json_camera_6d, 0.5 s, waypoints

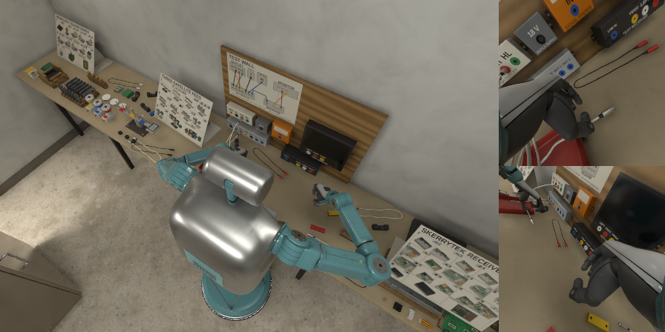R 311 155 1371, -27 51 82, 3 -84 54, 11, tips 18 29 107, 17 66 108, 7 43 74. L -43 -25 1637, 11 60 79, -58 69 -44, 10, tips 18 -29 106, 17 -65 107, 7 -43 74. Base. Camera 1418, 1 -54 -84
{"right": {"position": [0.311, 0.155, 1.371], "rotation": [-0.963, -0.167, -0.212, 0.027, -0.842, 0.538], "gripper": 0.011, "thumb": [0.018, 0.029, 0.107], "index": [0.017, 0.066, 0.108], "middle": [0.007, 0.043, 0.074]}, "left": {"position": [-0.043, -0.025, 1.637], "rotation": [0.807, 0.410, -0.425, -0.580, 0.686, -0.439], "gripper": 0.010, "thumb": [0.018, -0.029, 0.106], "index": [0.017, -0.065, 0.107], "middle": [0.007, -0.043, 0.074]}, "base": [0.000, 0.000, 0.000]}

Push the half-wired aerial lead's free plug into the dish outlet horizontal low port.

{"right": {"position": [0.311, 0.155, 1.371], "rotation": [-0.963, -0.167, -0.212, 0.027, -0.842, 0.538], "gripper": 0.011, "thumb": [0.017, 0.029, 0.106], "index": [0.017, 0.065, 0.108], "middle": [0.007, 0.044, 0.073]}, "left": {"position": [-0.029, 0.014, 1.657], "rotation": [0.884, 0.335, -0.325, -0.459, 0.748, -0.478], "gripper": 0.007, "thumb": [0.018, -0.032, 0.106], "index": [0.017, -0.062, 0.107], "middle": [0.007, -0.043, 0.074]}, "base": [0.000, 0.000, 0.000]}
